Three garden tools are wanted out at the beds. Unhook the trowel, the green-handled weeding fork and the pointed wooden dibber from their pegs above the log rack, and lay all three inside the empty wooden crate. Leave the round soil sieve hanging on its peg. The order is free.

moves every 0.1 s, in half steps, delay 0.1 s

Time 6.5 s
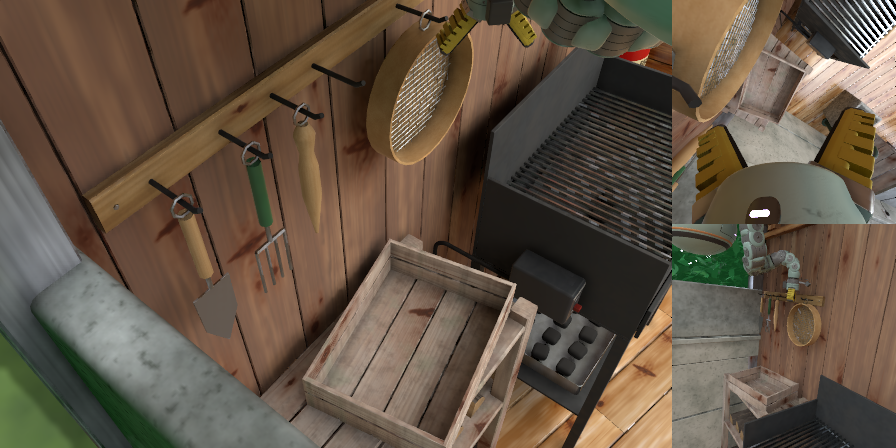C548 R550643466500600500600499508087e556596427

hold
R496500489504498501500
R490500474512492504497e511512455
R482500455519486505500e519516428
R476498444525484508497e532518410
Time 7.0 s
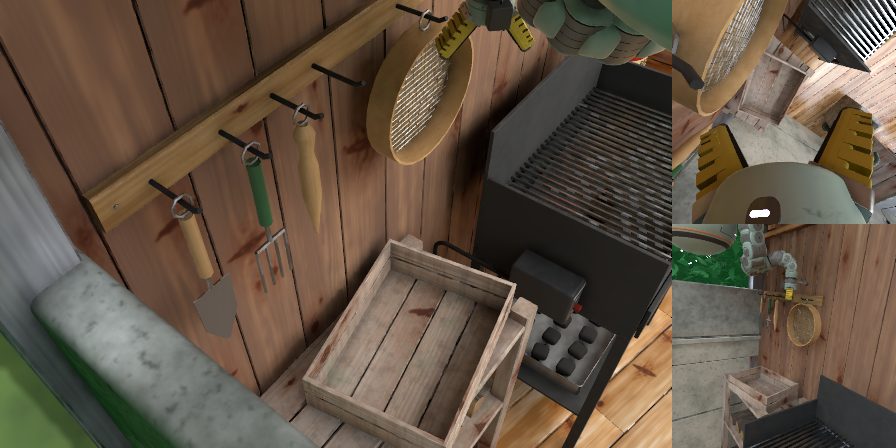C548 R549643463499600506599501512085e557596423

R473498437529480508500e543514403
R473498437531480511500e554524411
R471498439531478511497e558526424
R468498443529478510495e558522436
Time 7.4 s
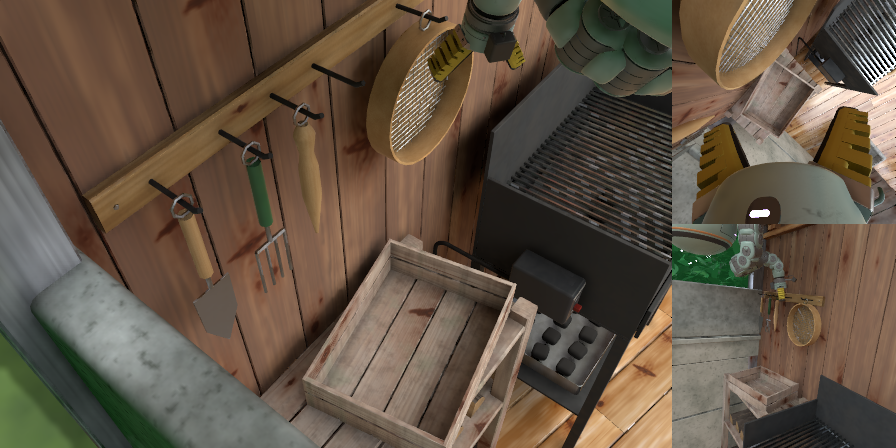C548 R543642451490596526597503526082e565600404

R465498446529478510500e554522447
R467498449529478512500e553526457
R467498453528476514500
R466498457526476514495
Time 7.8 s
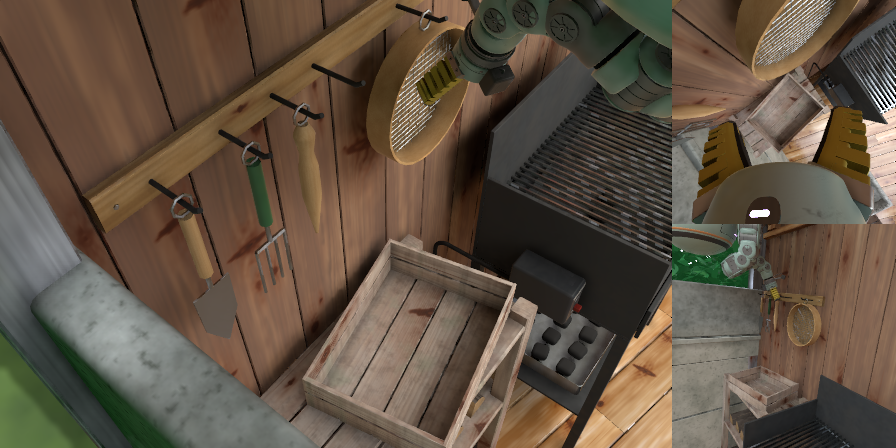C548 R536641440477587543591504542078e577605393

R463498460526478516500
R463498462526478518497
R463498466526478518500
R462498468525478520497
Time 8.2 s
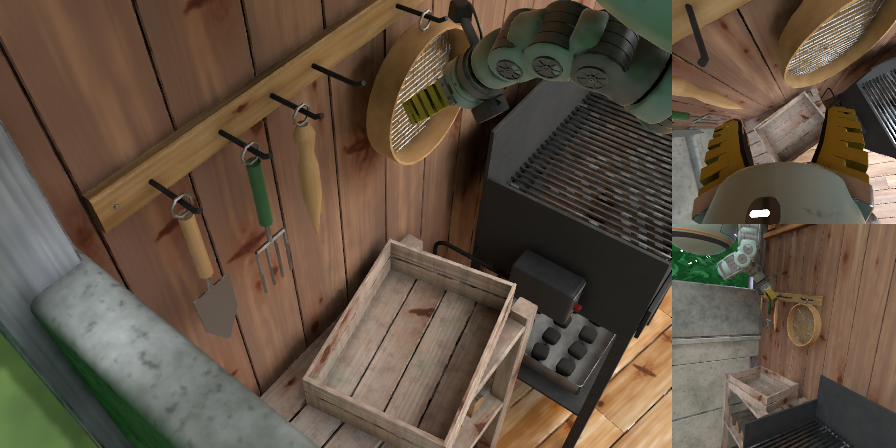C548 R528641431459575553582504557073e585610388

R464496472525480522500
R461496474525480524497
R461496478525482524500
R460496480525484524497
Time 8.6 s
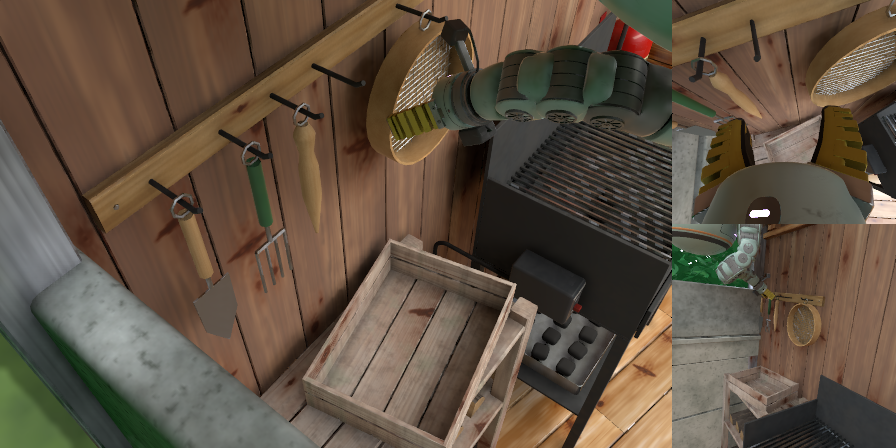C548 R520640425441557557572505570069e590616389

R460496480524484526500
R460496482524484526496
R462496486524484526500
R460494486524486528497
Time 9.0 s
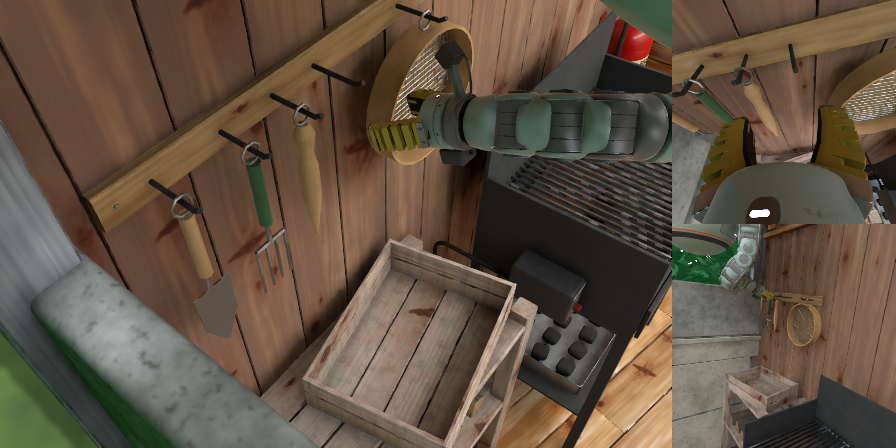C548 R512639420425535557562504578064e591625393

R460496486524486528500
R457494488524488528500
R461492488521490525500
R469494491515492520500
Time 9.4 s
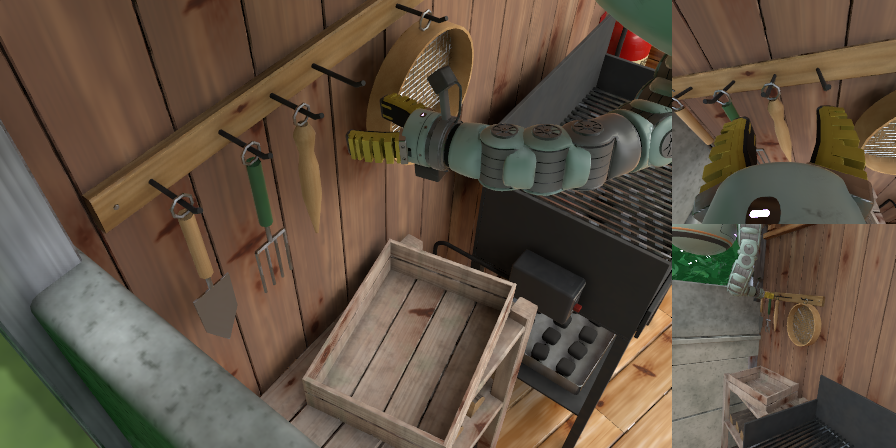C548 R503638416416509553553501585062e587633400

R481498495510494512500
R490496499505498505497
R498498500
hold
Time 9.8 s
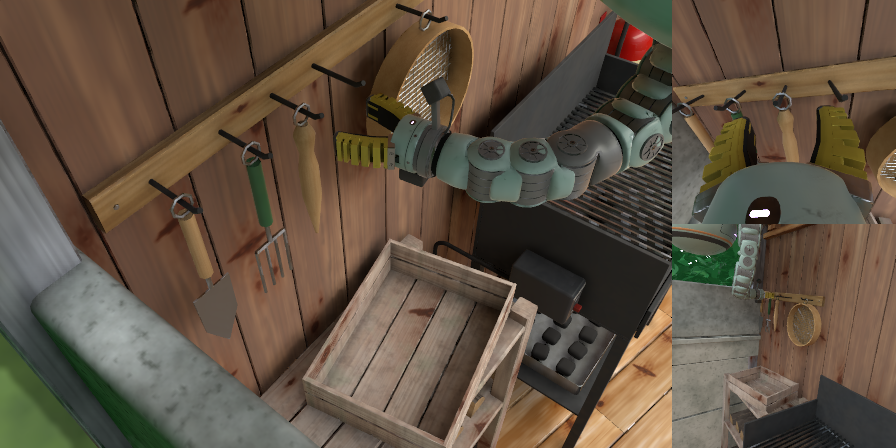C548 R499638415413500550550500587062e582635403

hold
hold
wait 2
R500502500
R500508500e502508500
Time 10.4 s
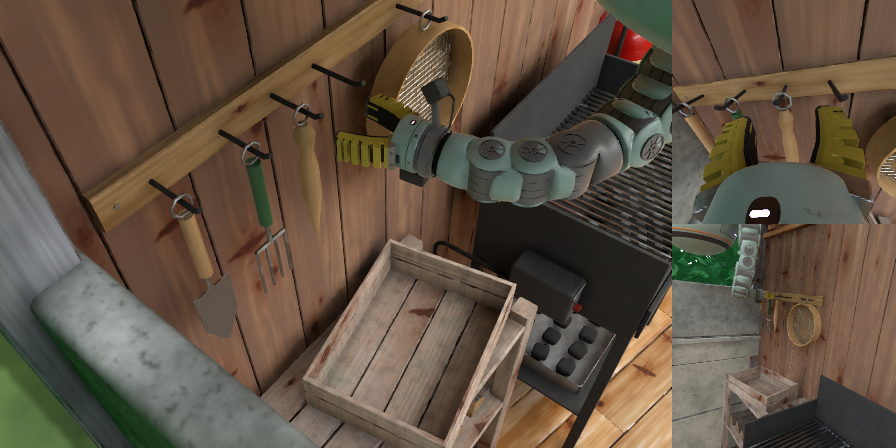C548 R500638415413500550550500587061e582635403

R500520500e502520500
R500536500e502534500
R500546500e500542500
R500556500e500548502
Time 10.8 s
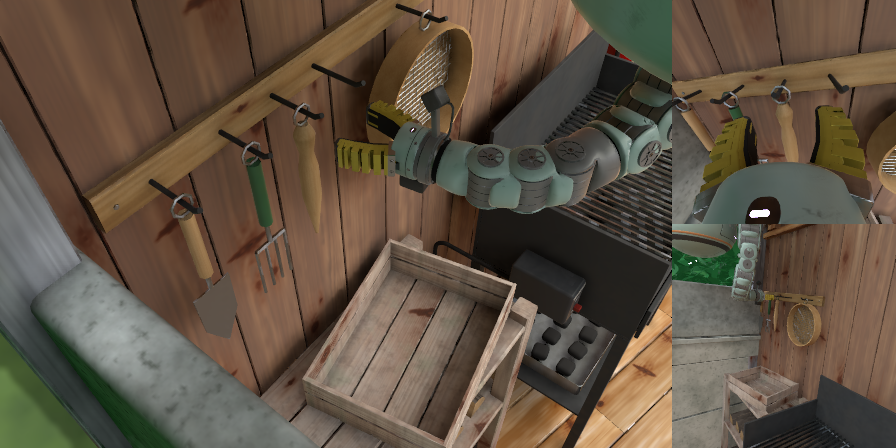C548 R500642415413500550550500587061e582639403

R500554500e500548502
R500548500e502546500
R500544500e502544500
R500544500e502544500
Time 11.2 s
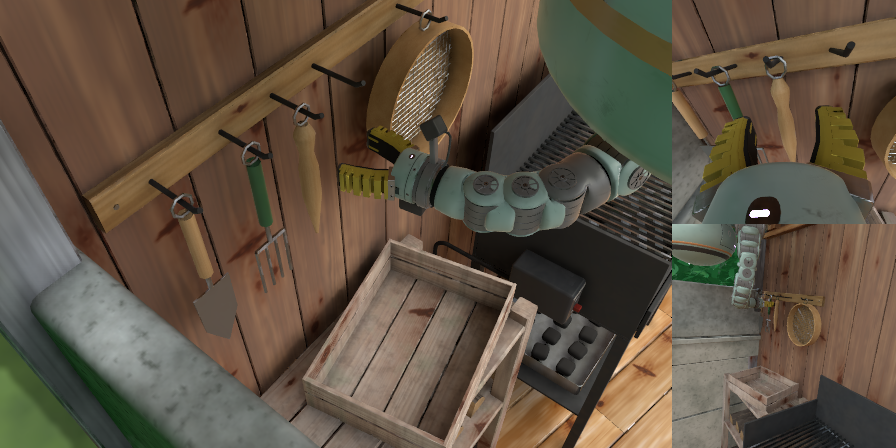C548 R500653415413500550550500587061e582649404

R500542498e502544500
R500542500e502544500
R500546500e502544500
R500546500e502544500
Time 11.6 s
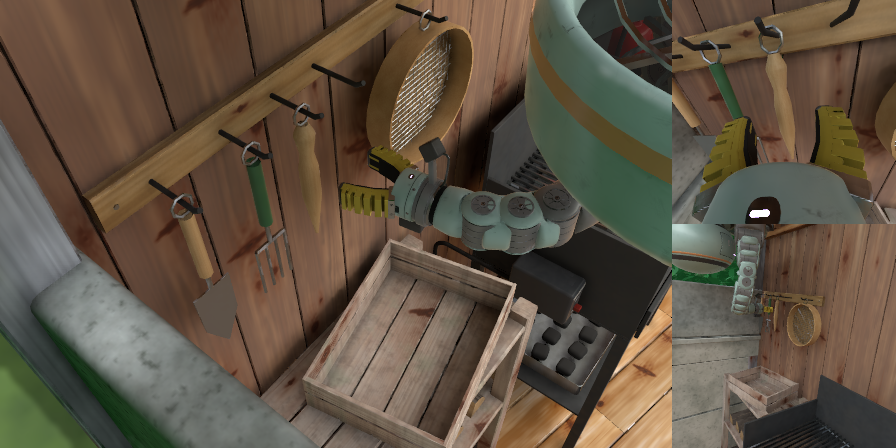C548 R500662415413500550550500587061e582658404

R500542500e502544500
R500536500e502542498
R500526500e502534498
Re502518498
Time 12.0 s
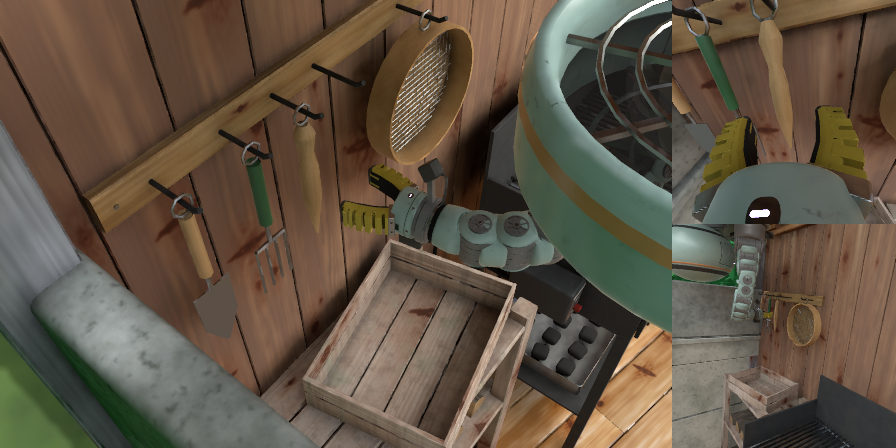C548 R500671415413500550550500587061e582667403

hold
hold
hold
hold
hold
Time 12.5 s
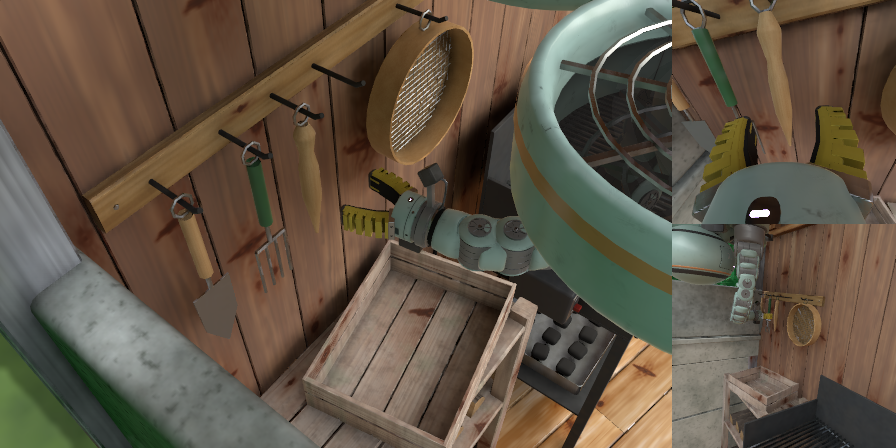C548 R500673415413500550550500587061e582670403

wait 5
R482498510500498500497
R463496519
R445496528
R441498532498500500494
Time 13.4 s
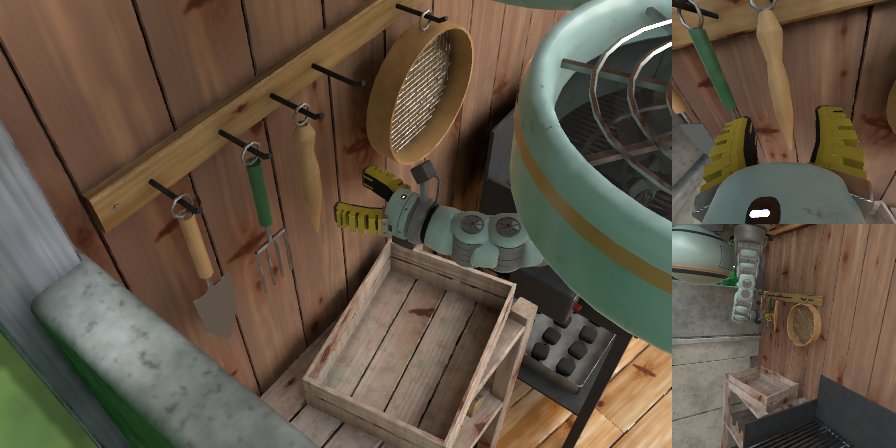C548 R496672416413500550550500587060e579669404

R440496534
R447498531500500500497
R460500524
R471500520
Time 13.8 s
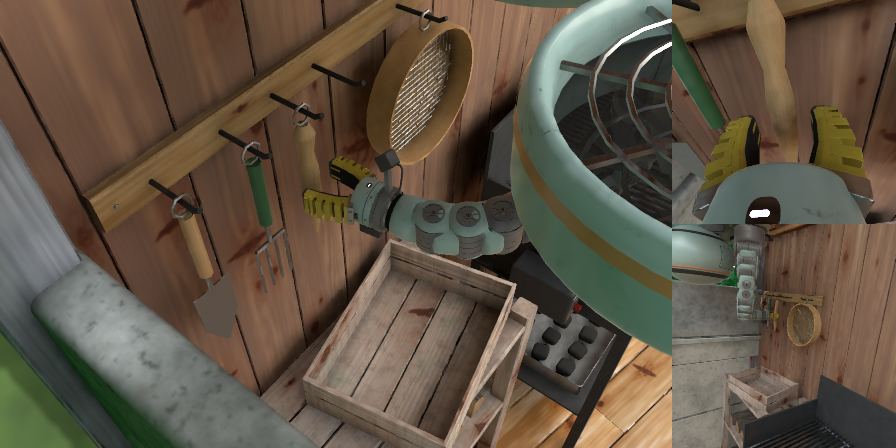C548 R484672422413500550550500587054e568667407

R484502510
hold
R500500500
R502500500500500500460
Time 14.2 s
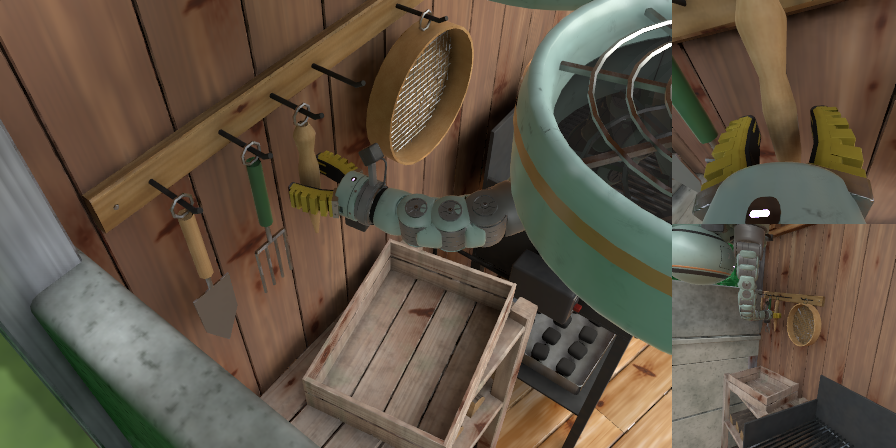C548 R480672425413500549549500587054e564665409

R500500500500500500460
R500500500500500500460
hold
hold
R500500500500500500460
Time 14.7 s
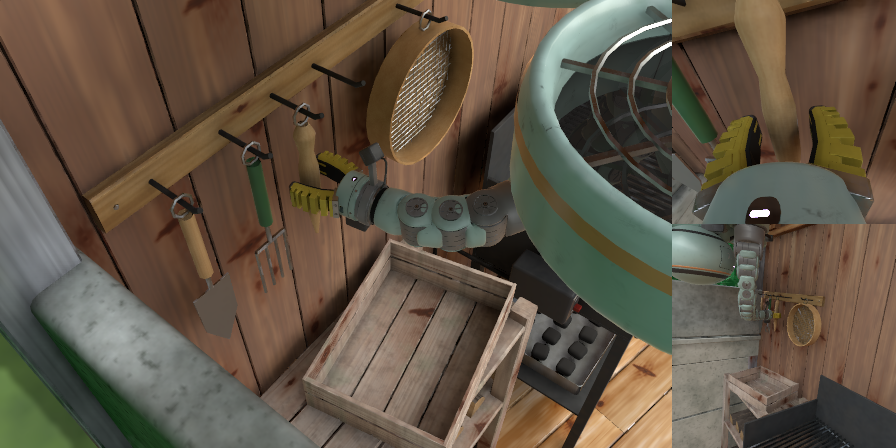C548 R480672425413500549549500587049e564665409

R500500500500500500460
hold
hold
hold
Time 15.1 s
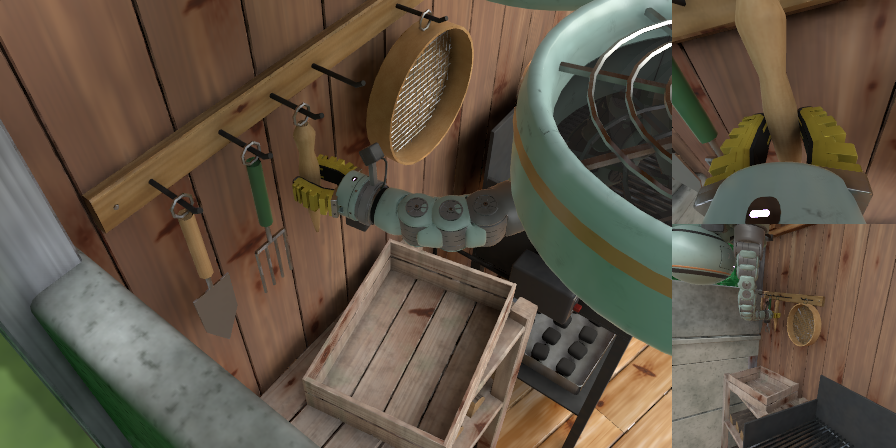C548 R480672425413500549549500587030e564665409

hold
hold
R502494498
R505490495
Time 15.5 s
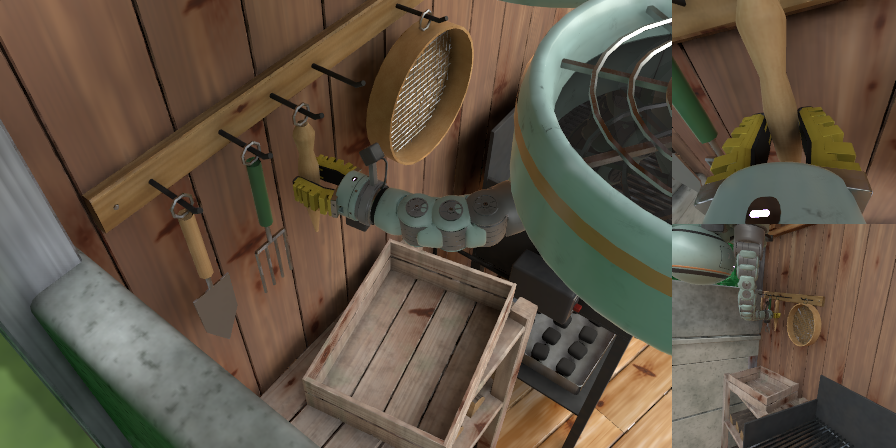C548 R480672425413500549549500587029e564665409

R510490489
R516496486
R521500483
R521500481
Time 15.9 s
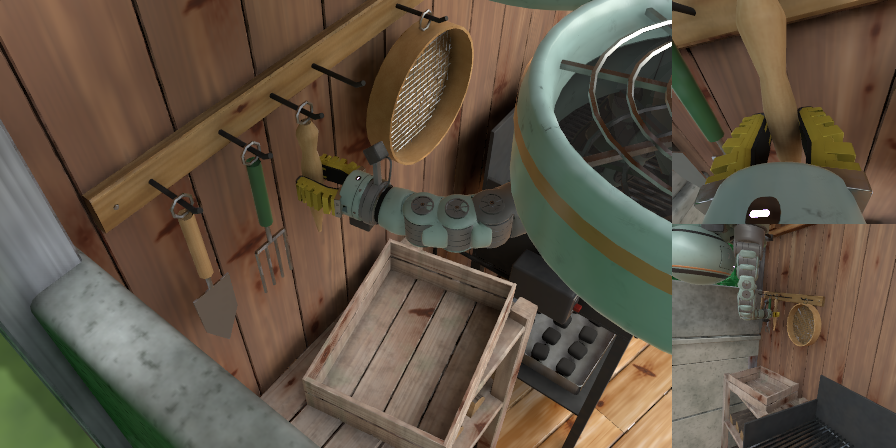C548 R482670423413500549549500587029e566666408

R519496481
R519492483500498500500
R523488481
R527490480498500500500
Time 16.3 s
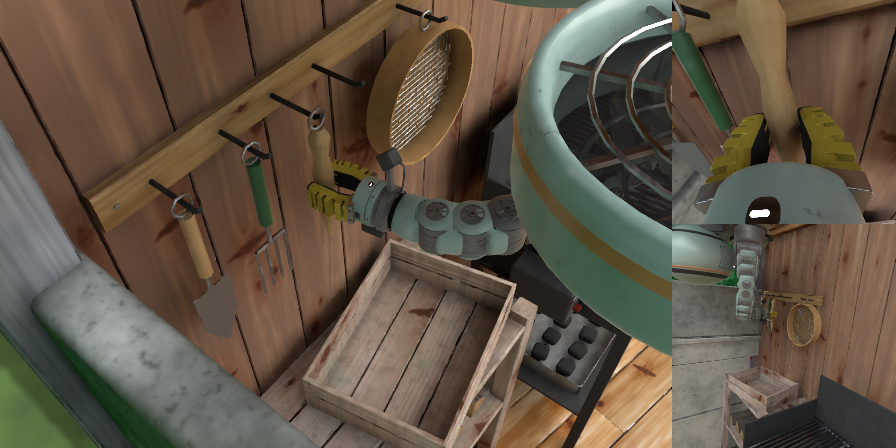C548 R486670420413500549549500587029e571667406

R536498475496504499500
R547504471492506499500
R553516467484512496500
R553526469479516495500
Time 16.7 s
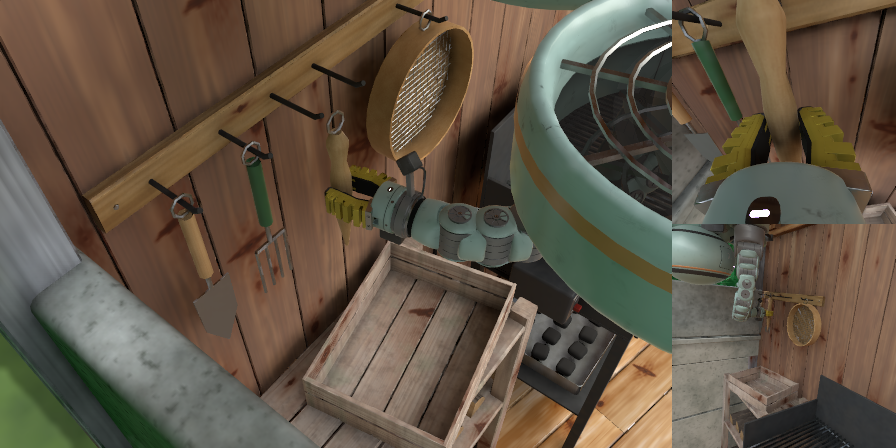C548 R494669415414502550551503586029e577667402

R549532471473520494500
R546536476471522494500
R539536482469524493500
R535536485469522493500
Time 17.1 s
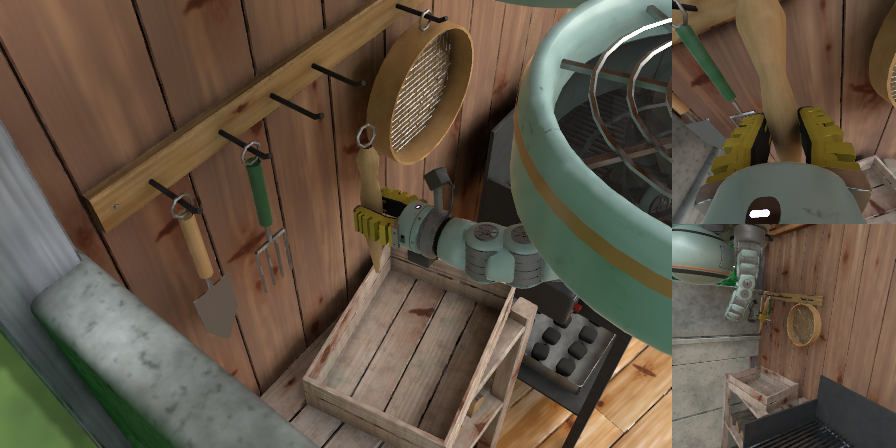C548 R505675409421516560562515577029e583665394

R532534491469522493500
R530536490469522491500
R527534494469522491500
R525534494469522491500
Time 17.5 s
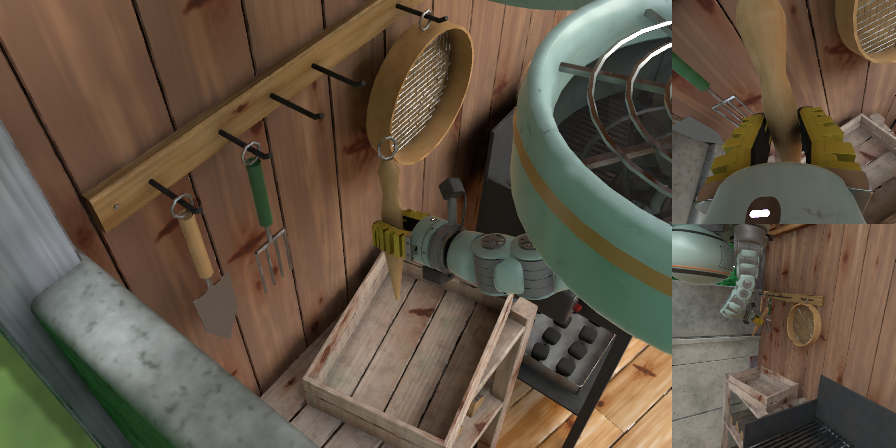C548 R512682407433534566574527562029e584662389

R525534496469522491500
R525534498469522491500
R524534500467522491500
R522532499467520491500
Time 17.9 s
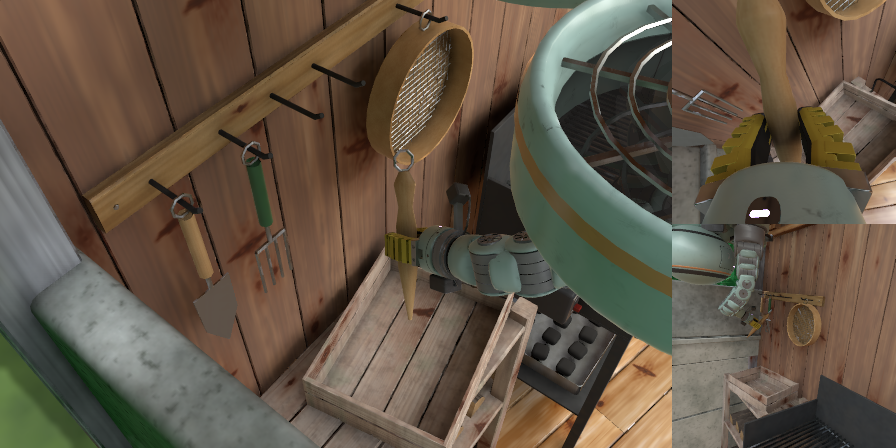C548 R517689406446553565584534542029e583659386

R518530501469520491500
R518530501469520491500
R516530502469522489500
R518530501469522489500
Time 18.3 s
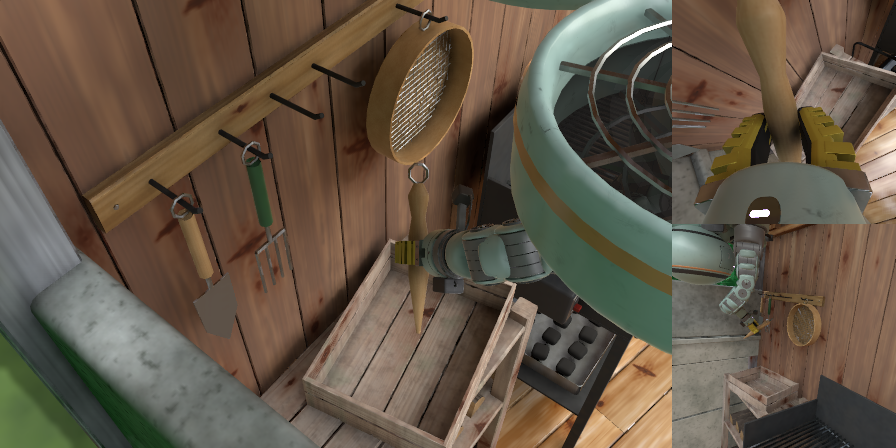C548 R521696407459571558591535521029e581657386

R516530500469522491500
R518530503469520489500
R516530502469520489500
R518530503469520489500
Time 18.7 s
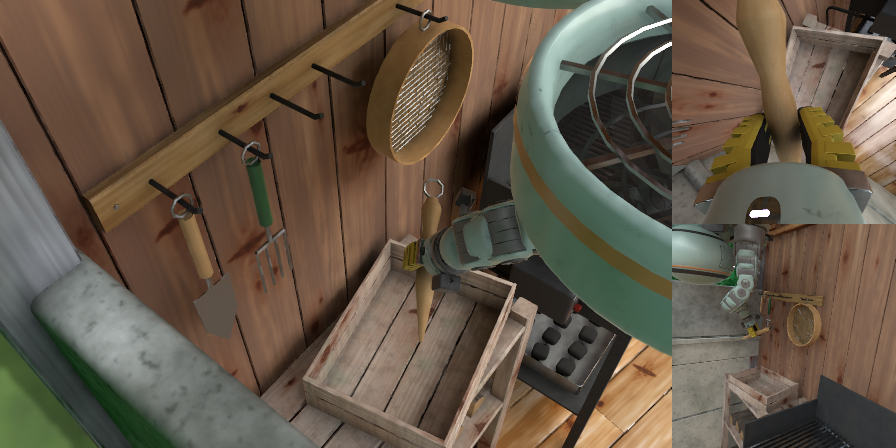C548 R525702407474585546595531498029e578655388

R518530501469522489500
R518528501469522489500
R516528500469522489500
R516528500469520489500
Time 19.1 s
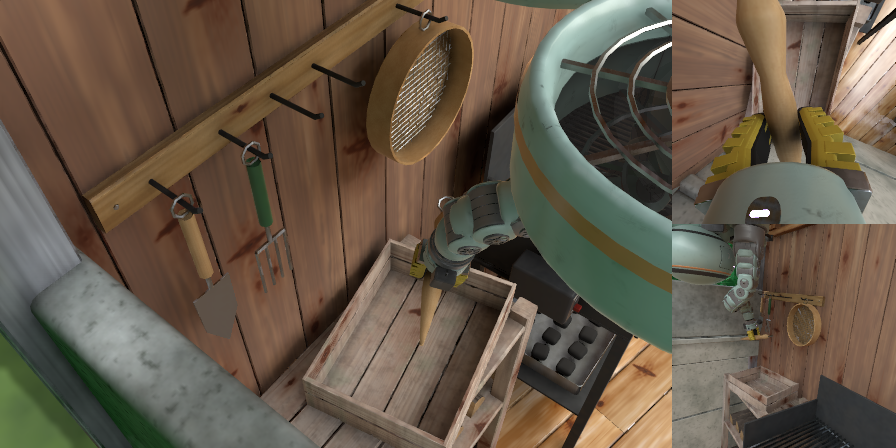C548 R528709407486595529595521477029e575654392

R516528498469520489500
R516526498471520490500
R514520498475518492500
R510516498481514493500
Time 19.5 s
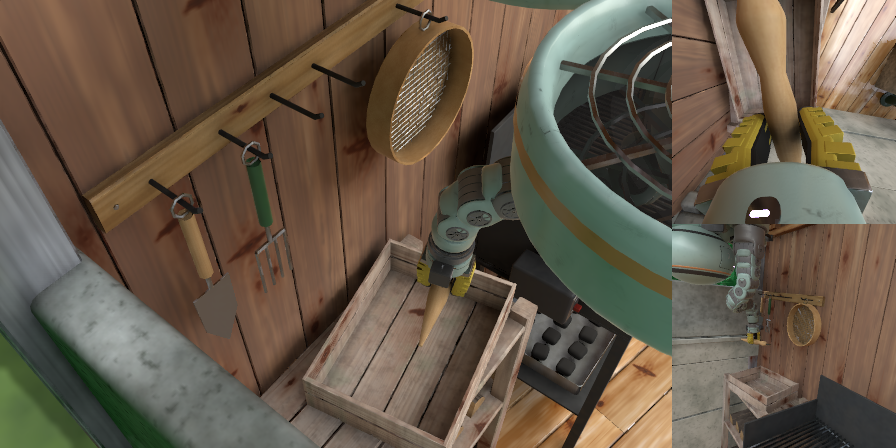C548 R532715407497600509591507460029e573654397

R506510499
hold
R502500500500500500500
hold
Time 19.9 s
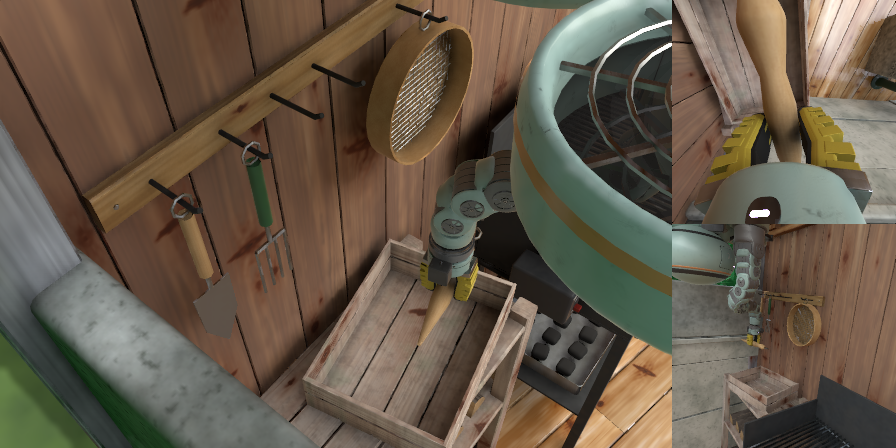C548 R533717407500600500589500454029e571655399

hold
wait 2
R500506500
R500514500e498512500
R500522500e498522498
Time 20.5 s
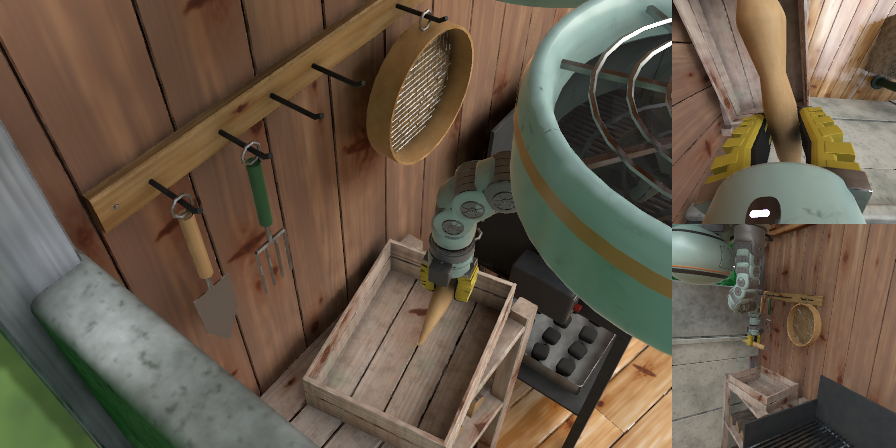C548 R533718407500600500589500454029e572655399

R500530500e500530498
R500536500e500536500
R500544500e500540502
R500548500e500542502
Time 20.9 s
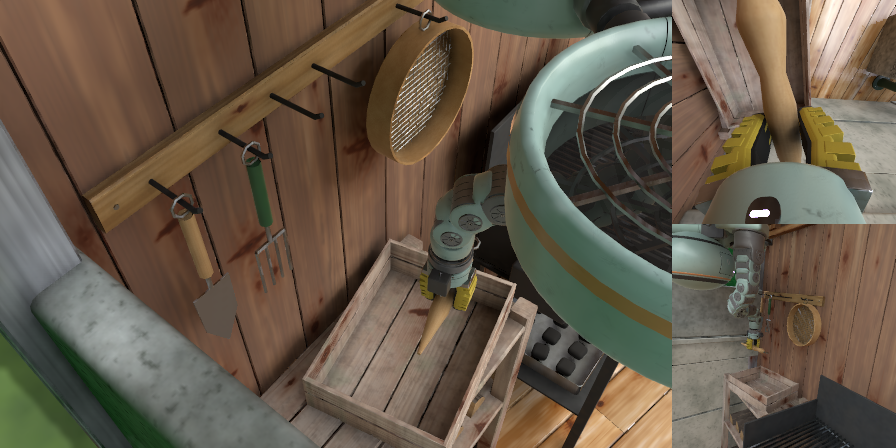C548 R533725407500600500589500454029e571661399

R500544502e500542502
R500538502e500540500
R500540500e500542500
R500542500e500542500
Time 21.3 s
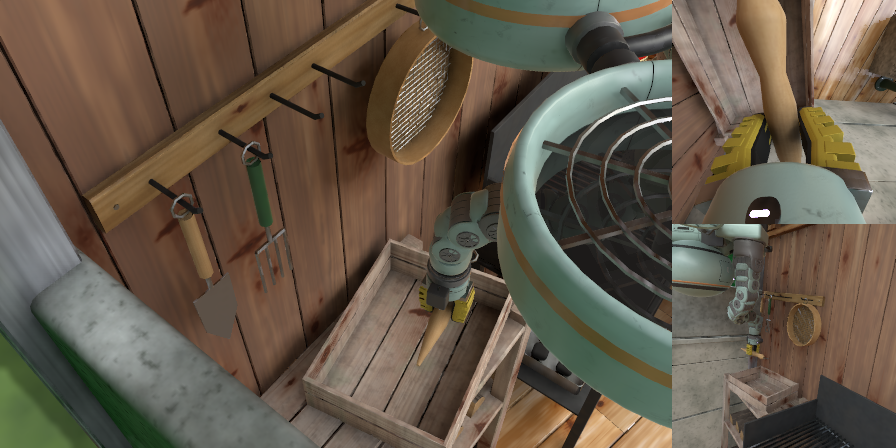C548 R533734407500600500589500454029e571670399

R500542500e500542500
R500538500e500540500
R500538500e500538500
R500538500e500538500
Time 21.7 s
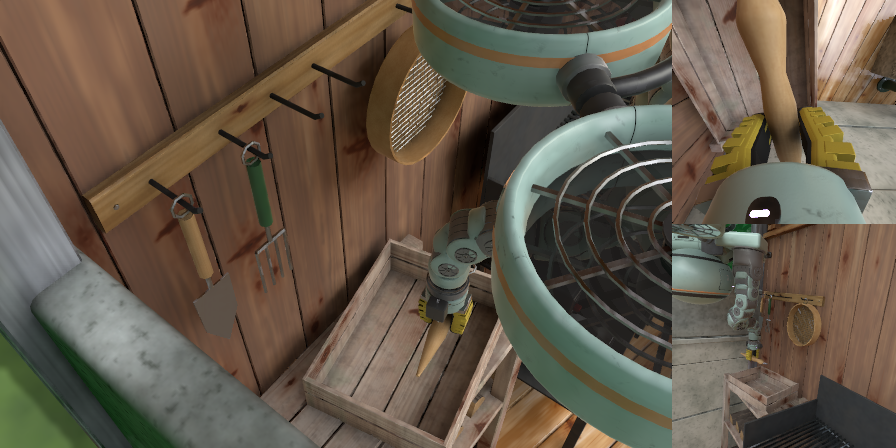C548 R533743407500600500589500454029e571679400

R500538500e500538500
R500538500e500538500
R500534500e500538498
R500538500e500540500
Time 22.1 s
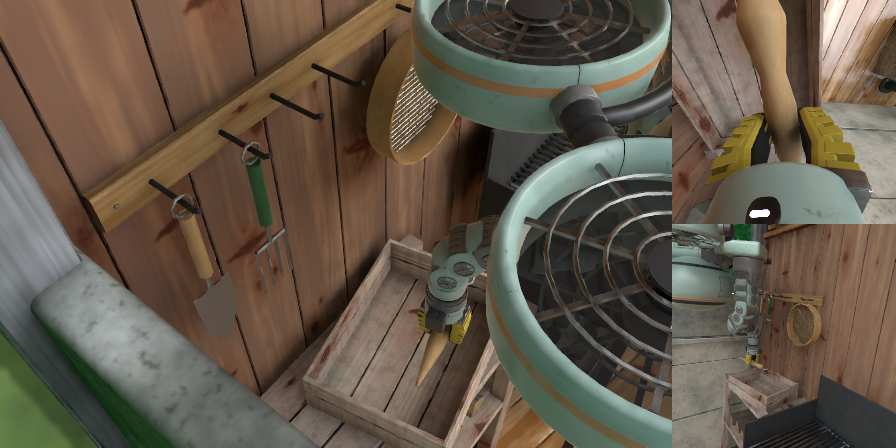C548 R533751407500600500589500454029e571687400

R500538500e500538500
R500540500e498538500
R498538500e500540500
R500540500e500540500
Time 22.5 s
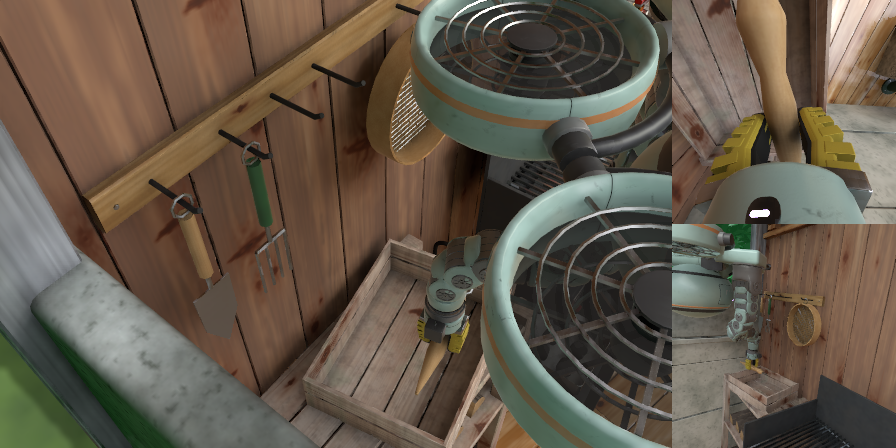C548 R533759407500600500589500454029e571695399

R500538500e500538500
R500536500e500536498
R500538500e500540500
R500540500e500540500
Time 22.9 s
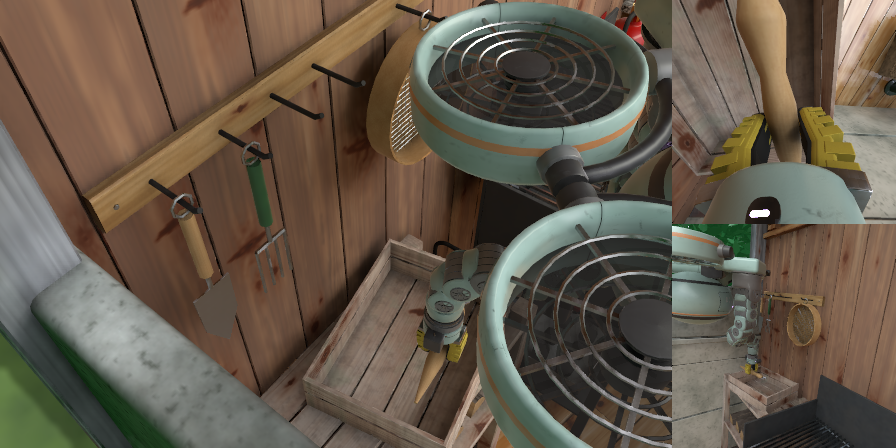C548 R533767407500600500589500454029e571703399

R500540500e500540500
R500538502e500540500
R500540500e500540500
R500538500e500540500
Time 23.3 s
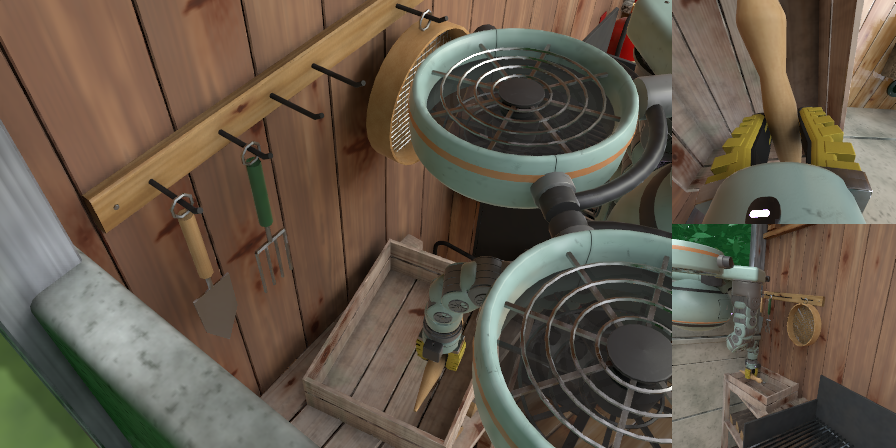C548 R533776407500600500589500454029e571711400

R500538500e500540500
R500538500e500540500
R500540500e500538500
R500538500e500538500
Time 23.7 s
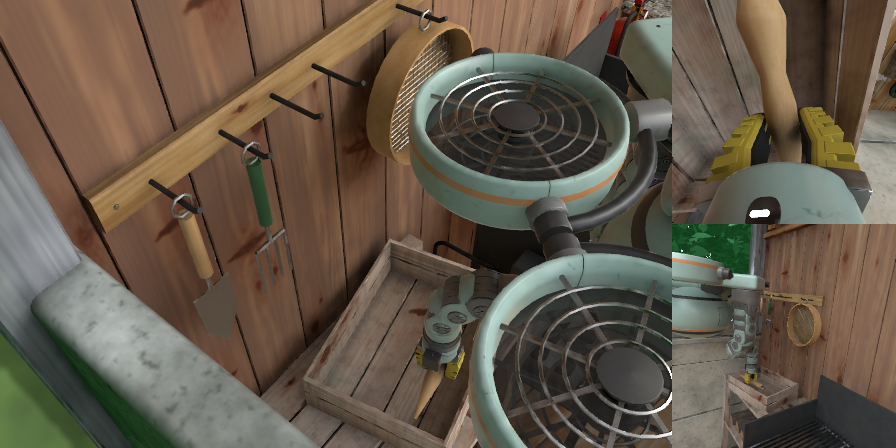C548 R533784407500600500589500454029e571720400

R500538500e500538500
R500536500e500538498
R500540500e500540500
R500540500e500540500
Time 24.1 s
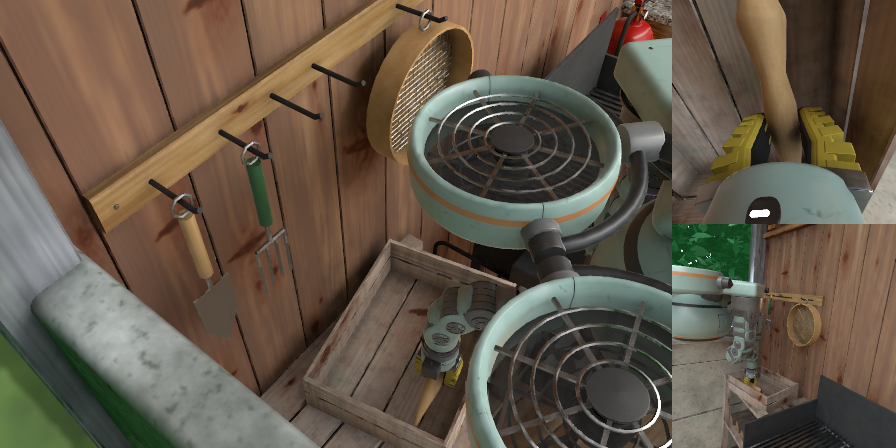C548 R533792407500600500589500454029e571728399

R500536500e500538498
R500528500e501536496
R500522500e501528496
R500514500e498518498
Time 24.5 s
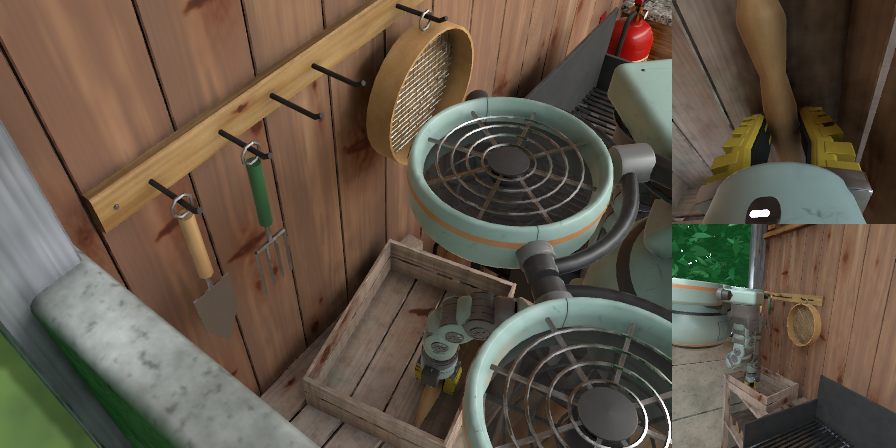C548 R533799407500600500589500454029e572736399

hold
hold
R500502500
hold
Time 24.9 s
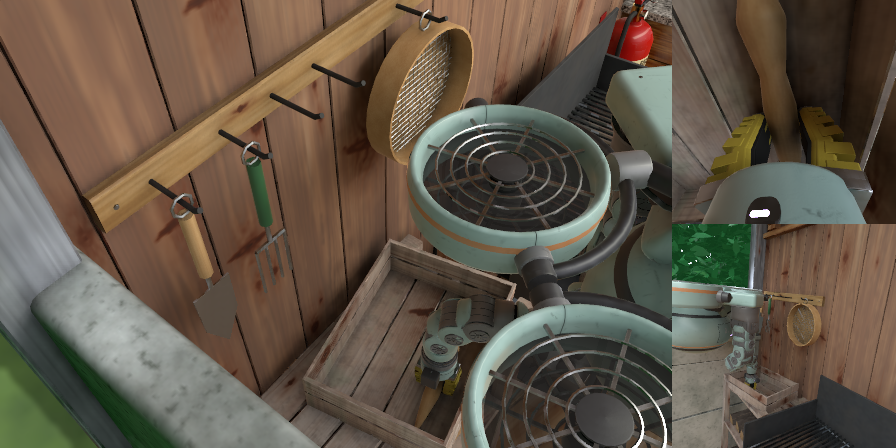C548 R533800407500600500589500454029e571738399

hold
hold
R500504500
R500508500
R500512500
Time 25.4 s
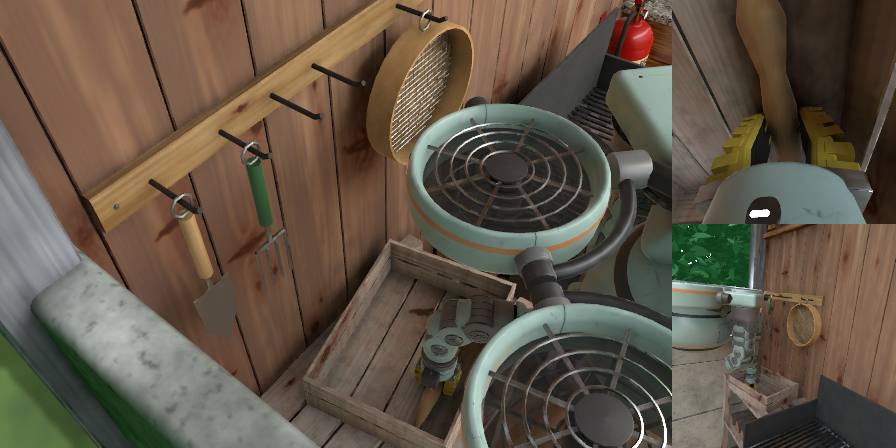C548 R533801407500600500589500454029e572738399

R500512500
R500500500
R500498500
hold
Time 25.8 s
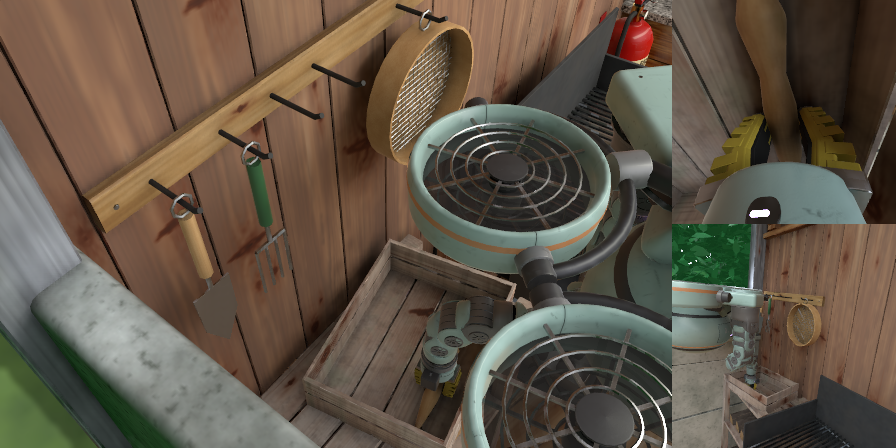C548 R533802407500600500589500454029e571739399

hold
hold
hold
R500500500500500500524
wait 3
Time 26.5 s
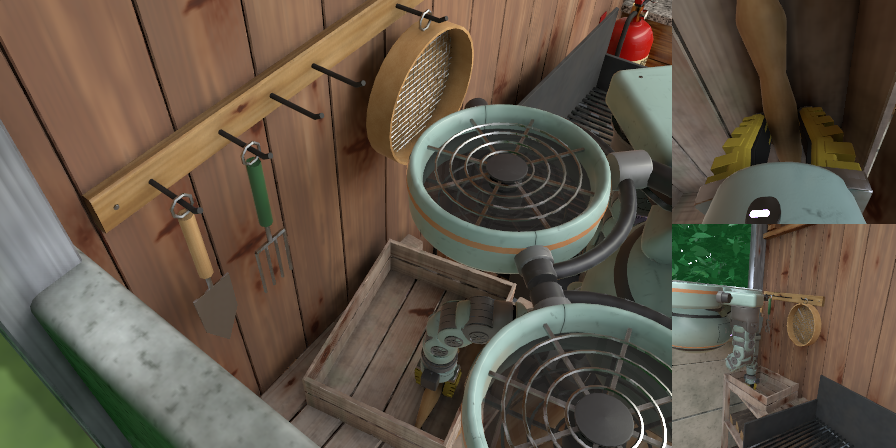C548 R533802407500600500589500454029e571739399

hold
hold
hold
hold
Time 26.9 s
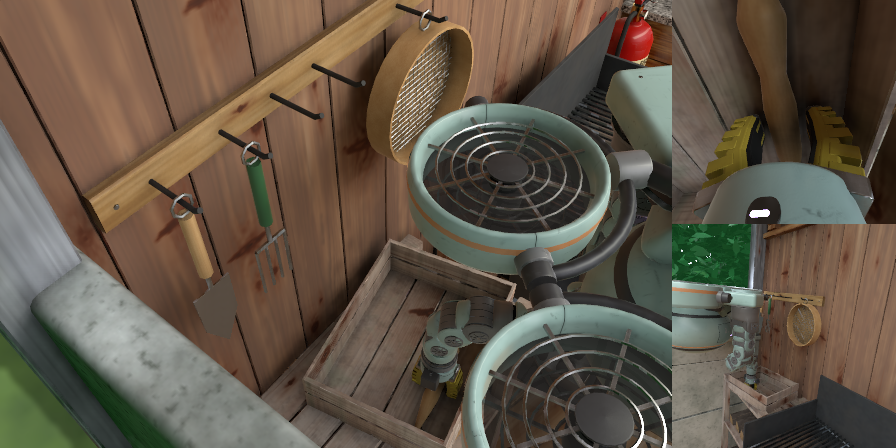C548 R533802407500600500589500454050e571739399

hold
R493482503
R485458504
R477440503508494503500
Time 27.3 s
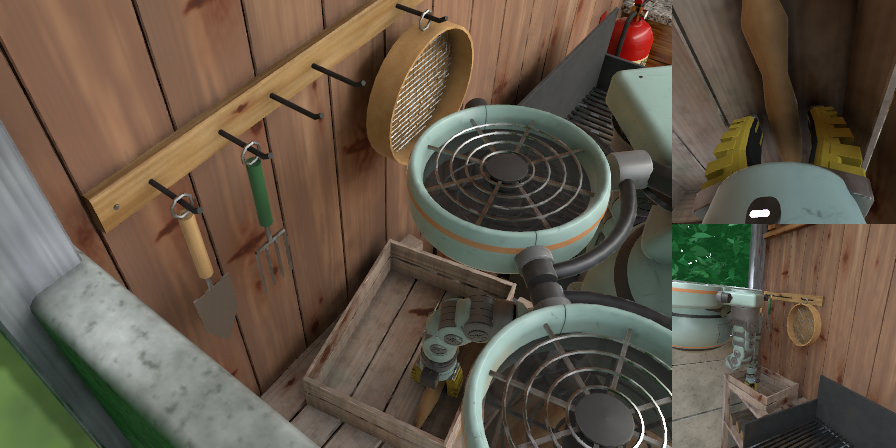C548 R533799407500600500589500454050e571738399

R473432502519488505500
R471426502528484504500
R467424501532482505500
R468426499532480505500
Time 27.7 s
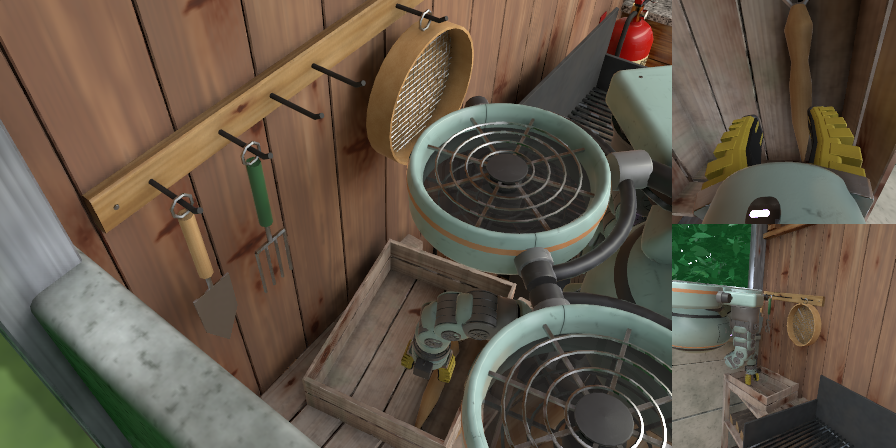C548 R527785408496599514592509462050e569732395

R466426499533480507500e489464466
R464426499534480505500
R462424496534480505500
R462426498534482505500
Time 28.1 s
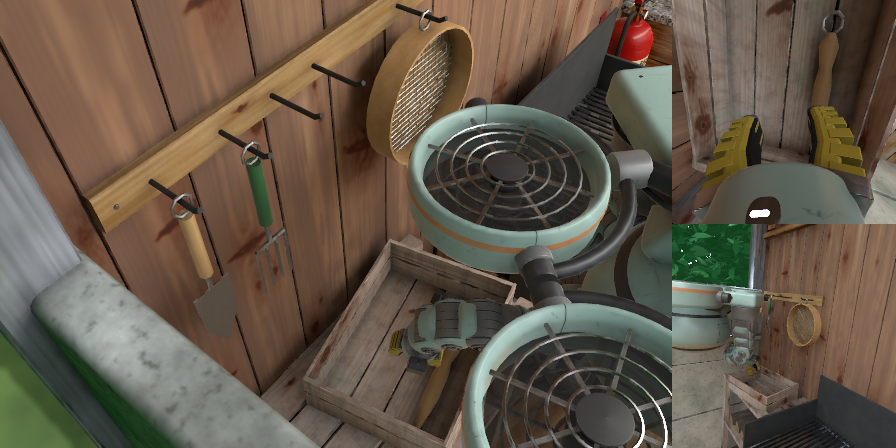C548 R520769407489593535596519480050e566725388

R462426496534482505500
R460426494532480505500
R459424492531480507500
R460424494531482507500
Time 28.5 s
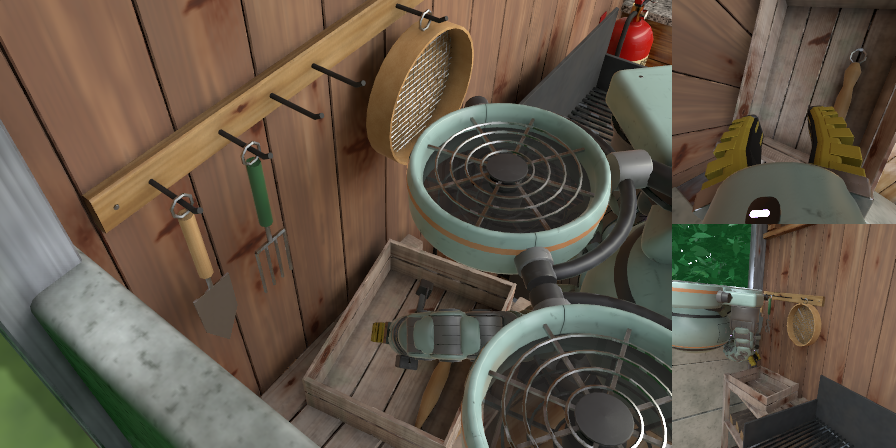C548 R512754406479582553597526499050e562720383

R461424492532482505500
R459424490532480505500
R457420488532480505500
R459420488534480505500
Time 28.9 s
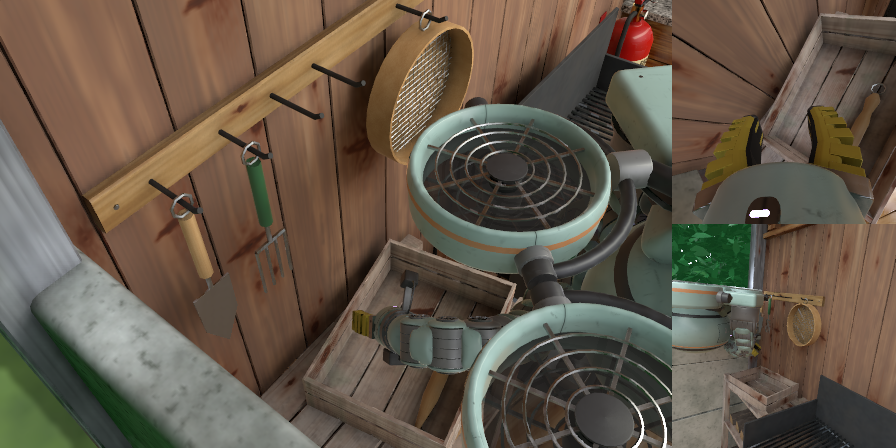C548 R503737404467567567594528518050e558715380

R459416488533482507500
R462416486531482507500e484464496
R462414484532480505500
R462412486532480505500
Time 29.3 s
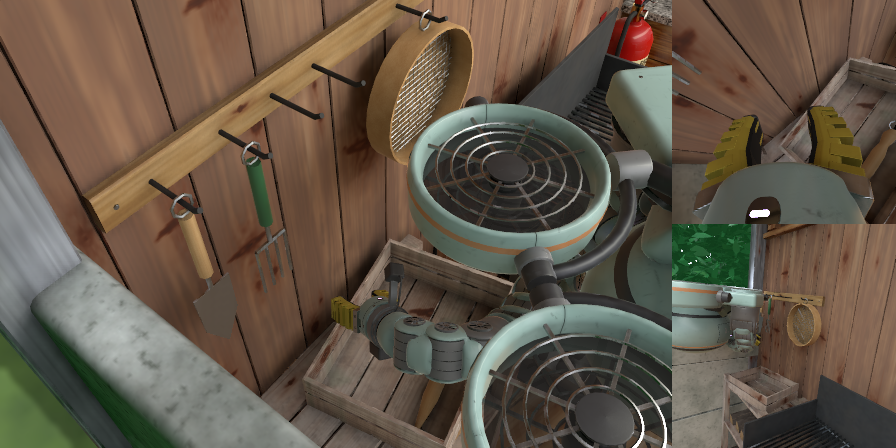C548 R495720401455549575589525537050e553708377

R462408484532480505500
R464406485532480505500
R466404483531480507500
R468400483531480507500
